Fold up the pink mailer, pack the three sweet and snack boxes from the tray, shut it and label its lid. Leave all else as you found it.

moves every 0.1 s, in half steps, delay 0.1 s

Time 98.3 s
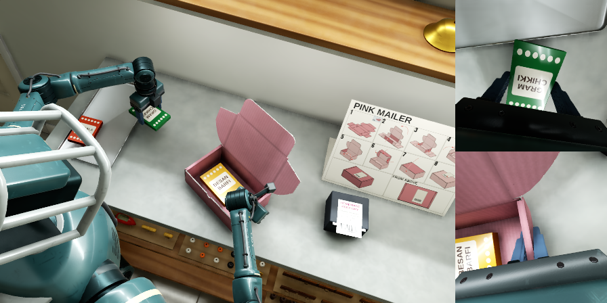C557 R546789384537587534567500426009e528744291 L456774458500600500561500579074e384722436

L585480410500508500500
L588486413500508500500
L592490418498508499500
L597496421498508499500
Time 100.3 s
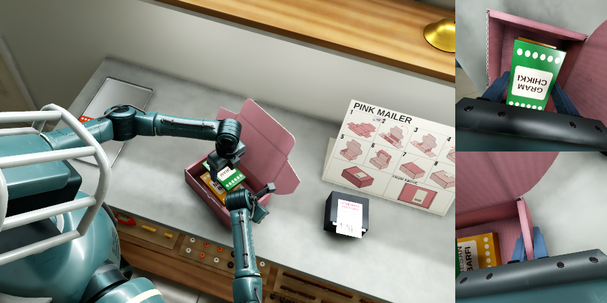C557 R546789384537587534567500426009e528744291 L517774406500600500575500566074e442725415

L498568499
L500558500
L500538500
L500522500
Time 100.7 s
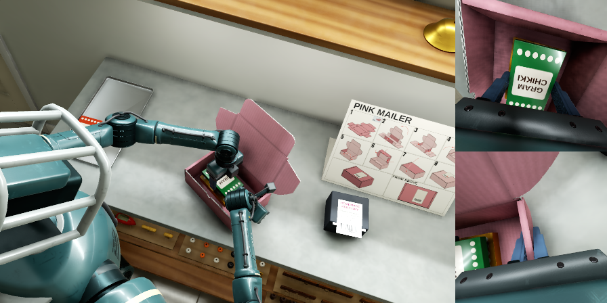C557 R546789384537587534567500426009e528744291 L517787406500600500575500566074e442730413

L499510502
L500502500
hold
hold
L500496500500500500517
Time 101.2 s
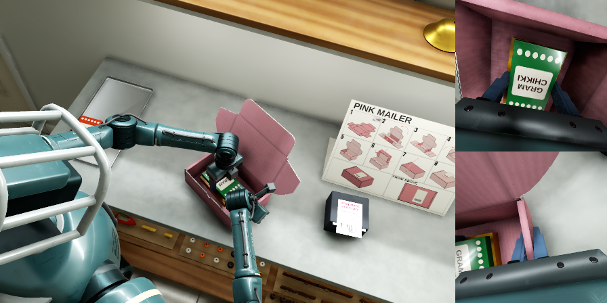C557 R546789384537587534567500426009e528744291 L517790406500600500575500566074e442731412

L500494500
hold
L500496500
L500484500
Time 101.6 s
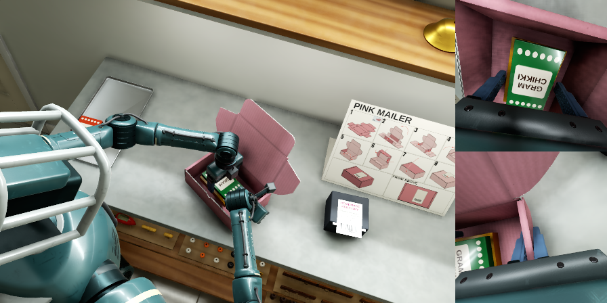C557 R546789384537587534567500426009e528744291 L517789406500600500575500566091e442731412

L500464500
L494438501
L487420501500502500500
L464424500500508500500
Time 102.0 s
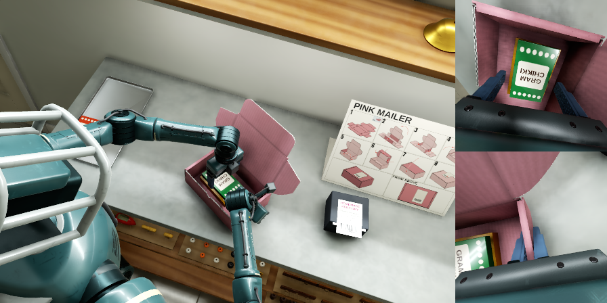C557 R546789384537587534567500426009e528744291 L516779406500600500575500566091e442728414

L435442499502514501500
L404468502500518500500
L382488502499524502500
L371500502499526502500e390502556
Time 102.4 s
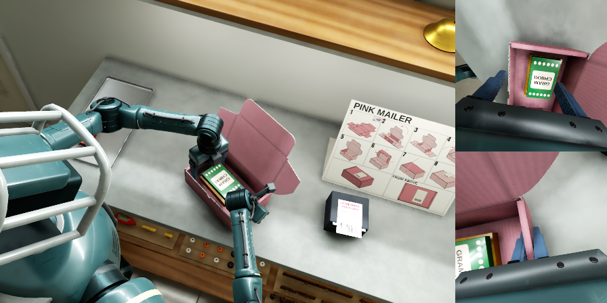C557 R546789384537587534567500426009e528744291 L501769406501600500582499557091e432727423

L371502502499526502500e386482553
L369502500499526502500e383480544
L369502500499526502500
L369502500498526503500
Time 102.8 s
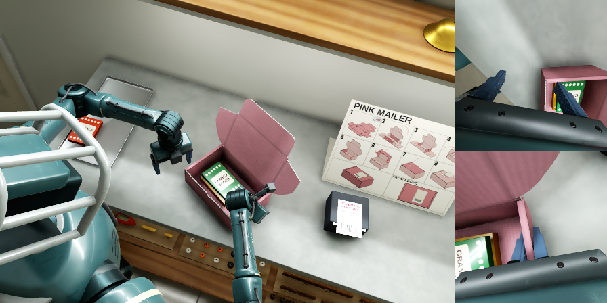C557 R546789384537587534567500426009e528744291 L474769407501600501591499540091e407725434

L370502503498526503500
L373502505499526502500
L376502512499526502500
L385506530499526502500
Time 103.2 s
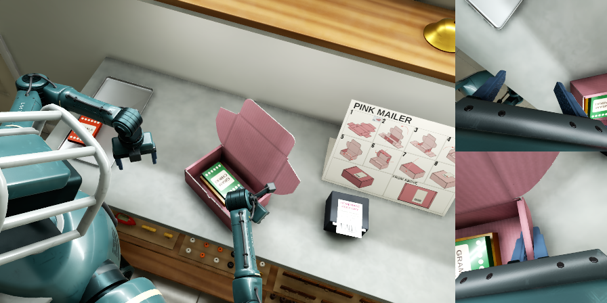C557 R546789384537587534567500426009e528744291 L450769408501600500597499525091e380721436

L394510553499526502500
L406514574499526502500
L412516587499526502500
L414518594500526500500
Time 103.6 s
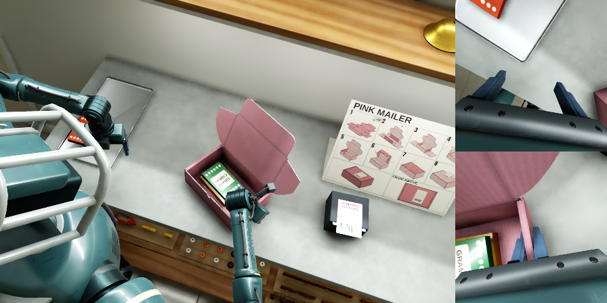C557 R546789384537587534567500426009e528744291 L425771420500600500600500503091e353707430

L416518595500526500500
L417518593502526501500
L417518593502526501500
L424522586500524500500
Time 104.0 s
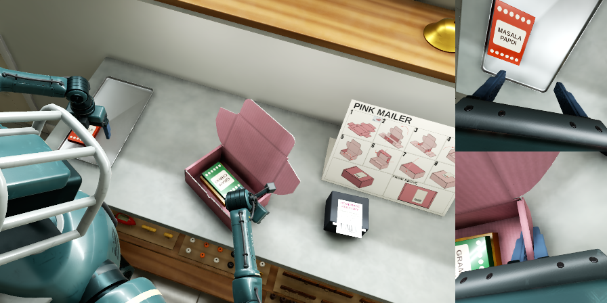C557 R546789384537587534567500426009e528744291 L410774438500600500599500487091e340694421

L435528574500522500500
L455538552502516501500
L473544530502510501500
L489540512
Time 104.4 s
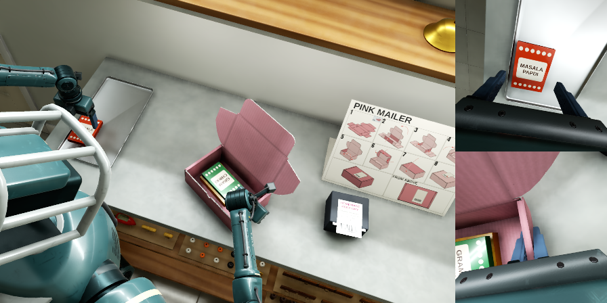C557 R546789384537587534567500426009e528744291 L395782455500600500596500472091e338691419

L496530502
L500516500
hold
hold
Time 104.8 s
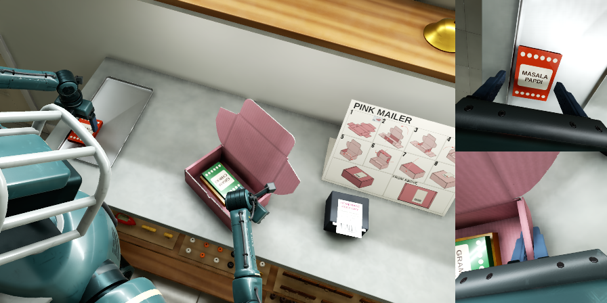C557 R546789384537587534567500426009e528744291 L394787456500600500596500470091e340693420

hold
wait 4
L504508498500498500500
L507516497
L508526496500496500500
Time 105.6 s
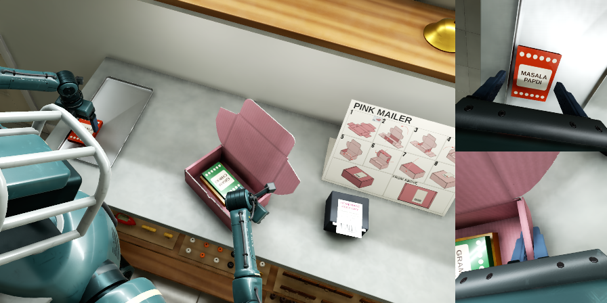C557 R546789384537587534567500426009e528744291 L395788455500600500596500471091e340694421

L506532495
L502528497
L501518498
hold
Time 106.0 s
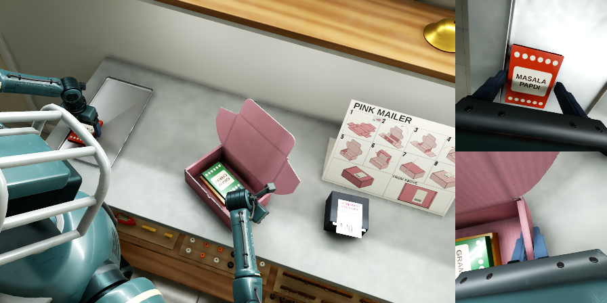C557 R546789384537587534567500426009e528744291 L396794455500600500596500473091e342697422

hold
L500506500498500499495
hold
L503504499499500497495
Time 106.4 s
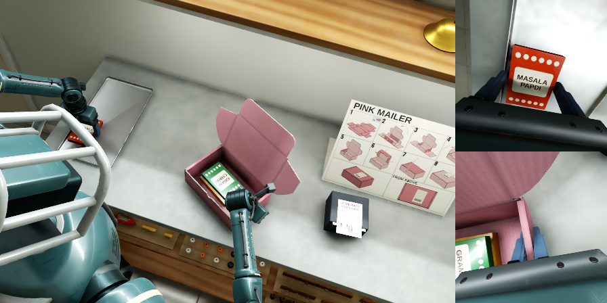C557 R546789384537586534567500426009e528744291 L395794455499600501596501473086e342697423

hold
L504504498498500496495
hold
L504504498499500497495
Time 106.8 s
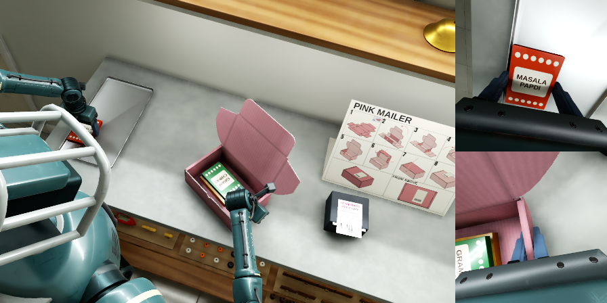C557 R546789384537586534567500426009e528744291 L395794455499600500596501473080e342697423

hold
hold
L507504497498500496505
hold
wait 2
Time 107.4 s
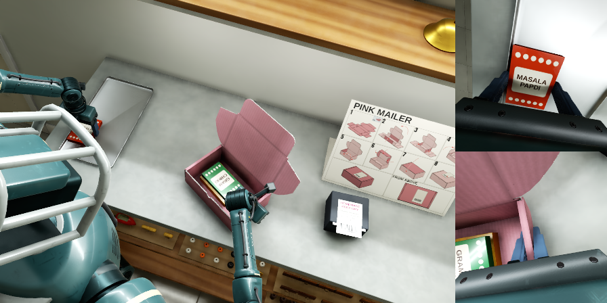C557 R546789384537586534567500426009e528744291 L395794455499600501596501474079e342697423

hold
L504498498
L504488498
L507468493
L512444486500496500500
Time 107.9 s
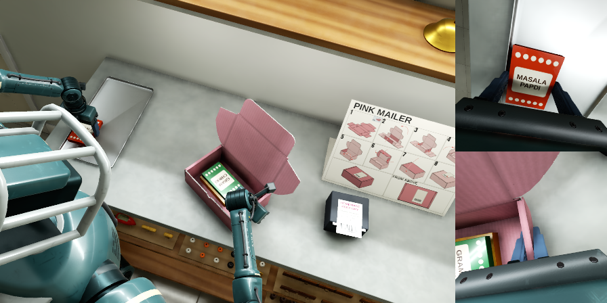C557 R546789384537586534567500426009e528744291 L396793455500600500596500473078e342697422

L530436467500490500500
L551442443500484500500
L568454421500480500500
L578466410500476500500
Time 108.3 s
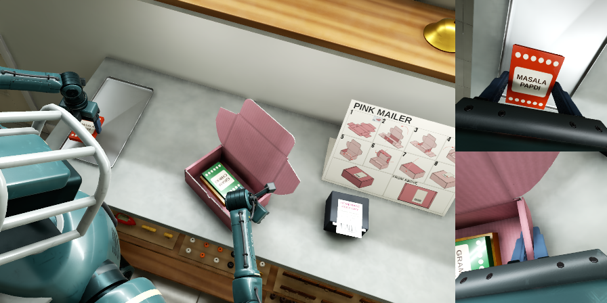C557 R546789384537586534567500426009e528744291 L402781448500600500598500480078e340693420

L585472403500474500500
L588472403500472500500
L587472404498472499500
L589474405498472499500e584568543
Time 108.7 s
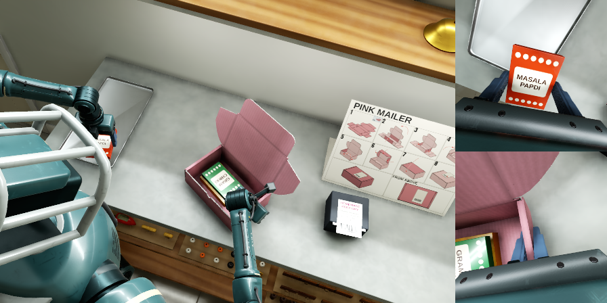C557 R546789384537586534567500426009e528744291 L419774428500600501600500498078e346701426

L592478418500474500500e606570543
L603482434500474500500e627572538
L613490458500472500500e635566526
L626496479500472500500
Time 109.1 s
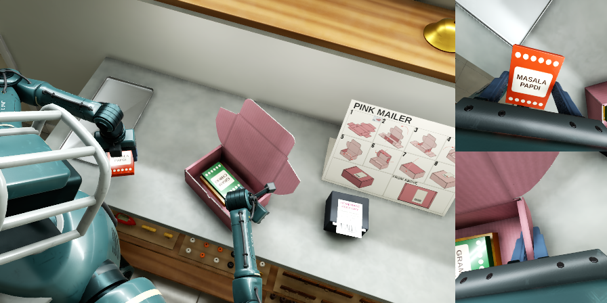C557 R546789384537586534567500426009e528744291 L439769410500600500599500517078e368716434

L632500491500474500500
L634500495499474497500
L634500495499474497500
L633500496501474498500
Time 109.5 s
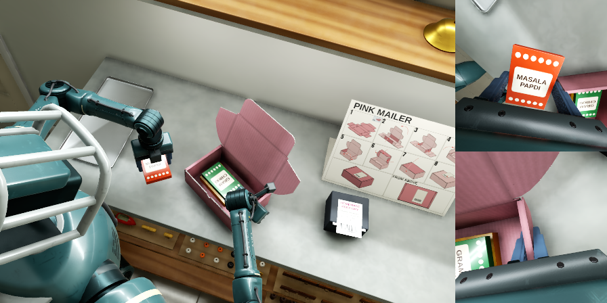C557 R546789384537586534567500426009e528744291 L463769407499600500594501534078e398726435

L635502497501474498500
L634502499501474498500
L629502498499474497500
L619504499501476496500
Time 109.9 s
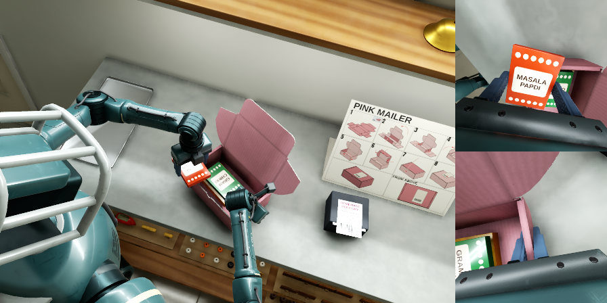C557 R546789384537586534567500426009e528744291 L495769406499600500584501554078e424726427

L597508500502482497500
L567510502501488498500
L538510501501494498500
L513506502
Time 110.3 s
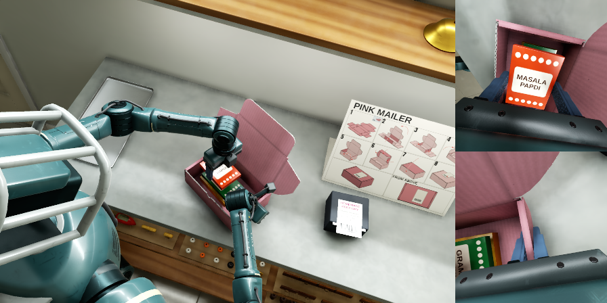C557 R546789384537586534567500426009e528744291 L515770406499600500576501565078e442723417

hold
hold
hold
hold
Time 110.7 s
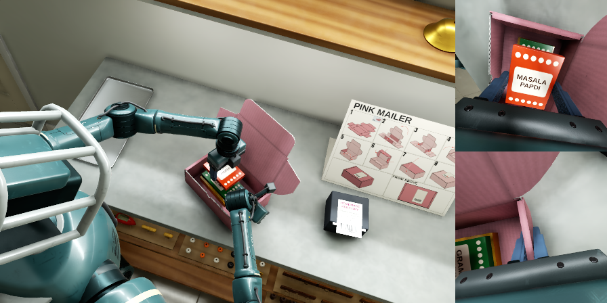C557 R546789384537586534567500426009e528744291 L517771406500600500576500565078e443723416

hold
L499502502
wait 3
L500520500
L500542500
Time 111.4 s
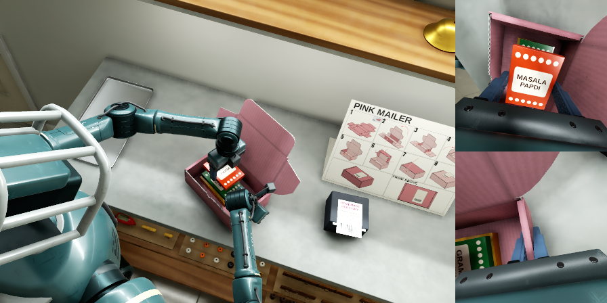C557 R546789384537586534567500426009e528744291 L517771406500600500576500565078e443723416

L498558499
L500558500
L500546500
L501524498
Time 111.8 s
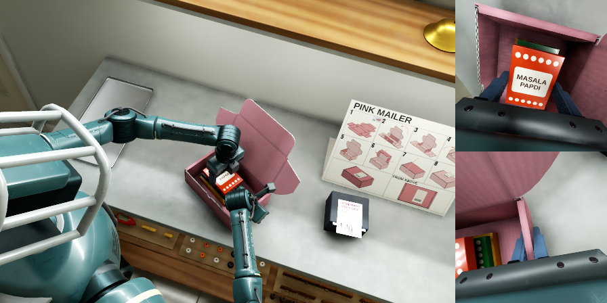C557 R546789384537586534567500426009e528744291 L517782406500600500575500566078e442728414

L500508500
hold
hold
L500500500
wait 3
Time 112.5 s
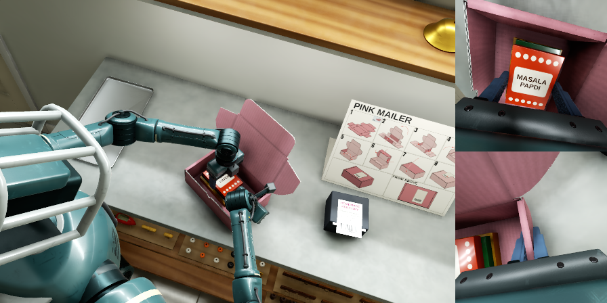C557 R546789384537586534567500426009e528744291 L517785406500600500576500565078e442729413

L500500500
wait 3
R500498500500500500540 L500500500500500500510
R500498500500500500540 L500500500500500500508
R500500500500500500540
R498502499500500500538
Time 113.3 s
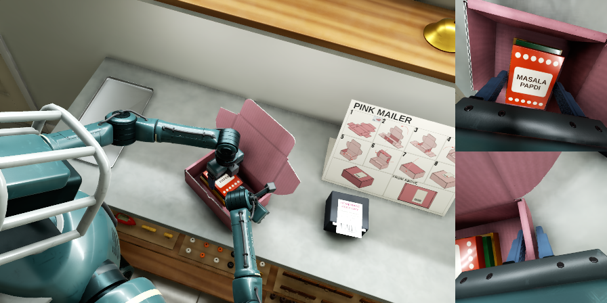C557 R546789384537586534567500426020e528744291 L517785406500600500576500565086e442729413

hold
hold
hold
hold
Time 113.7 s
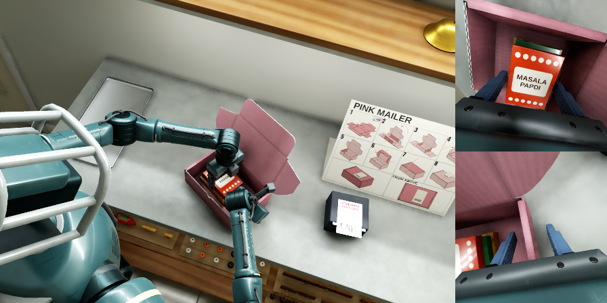C557 R545789384537586534567500426058e528744291 L517785406500600500576500565086e442729413

R500498500
R499492497 L500502500
R498482496
R493462493 L500490500
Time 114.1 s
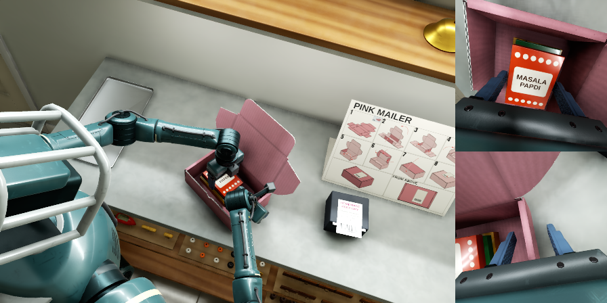C557 R545788384537586534567500426058e528744291 L517785406500600500576500566086e442729413

R489442488 L500472500
R489422480 L498448503499498497500
R495416475 L493432510496494495500
R512426465501506506500 L483426529488488489500
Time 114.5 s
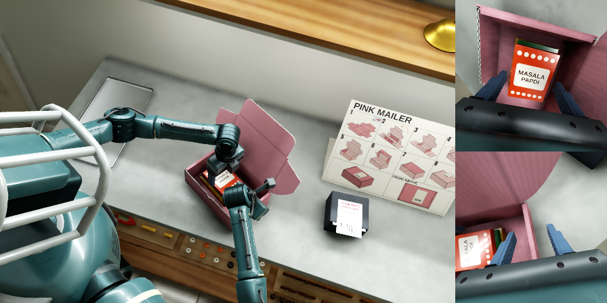C557 R543774381537586534567500426058e531740289 L516777406501600500575499566086e442727415

R528444456502516516500 L467434548479480485500
R536462454504534529500 L452448567472472481500
R533476462505552542500 L445458574468468476500
R527484475507566553500 L442460582468468473500
